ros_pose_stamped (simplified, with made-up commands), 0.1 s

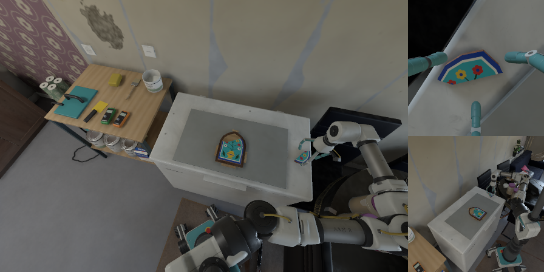R 158 -697 53, 1 -3 -100, 60 80 -2, 91, tips 0 -52 199, 45 26 199, -45 26 200. Base. Camera 121 -43 932, 42 -22 -88, -47 -88 -1
pose: {position: {x: 0.1578, y: -0.6974, z: 0.0533}, orientation: {x: 0.316, y: 0.949, z: -0.013, w: 0.008}}
gripper: {position: 0.0914}
thumb: {thumb_x: 0.0000, thumb_y: -0.0520, thumb_z: 0.1995}
index: {index_x: 0.0452, index_y: 0.0260, index_z: 0.1993}
middle: {middle_x: -0.0451, middle_y: 0.0261, middle_z: 0.1997}
base: {forward: 0.0000, left: 0.0000, turn_left: 0.000}

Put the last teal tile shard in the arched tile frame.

pose: {position: {x: 0.1543, y: -0.7006, z: 0.0393}, orientation: {x: 0.318, y: 0.948, z: 0.000, w: 0.001}}
gripper: {position: 0.0920}
thumb: {thumb_x: 0.0000, thumb_y: -0.0522, thumb_z: 0.1995}
index: {index_x: 0.0454, index_y: 0.0260, index_z: 0.1993}
middle: {middle_x: -0.0456, middle_y: 0.0266, middle_z: 0.1994}
